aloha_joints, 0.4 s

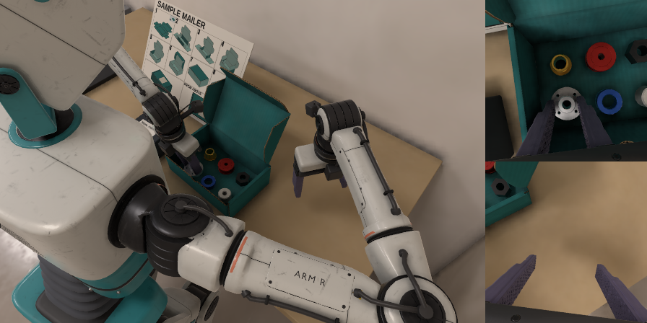R joints 74 84 -65 126 87 -90 1, 382 -365 141, 18 0 -98, 63 -77 11, 100. L joints 99 11 -113 118 76 -68 98, 350 -3 28, 20 -5 -98, -23 -97 0, 37. Torso joints 312. Base. Camera -92 -424 790, 54 31 -78, 49 -87 0
[1.730, 0.185, -1.967, 2.060, 1.318, -1.195, 1.702, 0.29, 1.285, 1.465, -1.129, 2.192, 1.524, -1.579, 0.016, 0.78, 0.312, 0.000, 0.000, 0.000]

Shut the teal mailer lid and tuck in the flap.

[1.890, 0.230, -1.819, 2.094, 1.542, -1.276, 1.570, 0.39, 1.286, 1.464, -1.128, 2.191, 1.526, -1.581, 0.016, 0.78, 0.312, 0.000, 0.000, 0.000]
